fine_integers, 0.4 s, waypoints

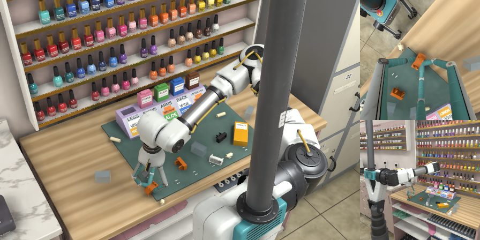R 450 -22 20, 6 1 -100, 98 21 6, 12, tips 0 -19 197, 3 9 194, -3 9 194. Base. Camera -329 477 1192, 58 -45 -68, -59 -81 4
44992,-2176,2009,19465,24176,666,1221,0,-1909,19688,347,853,19393,-349,853,19394,0,0,0

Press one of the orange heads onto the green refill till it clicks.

47813,-5002,6797,19818,23909,675,4574,0,1982,18024,-2964,-1702,17254,3001,-1700,17177,3,1,-1
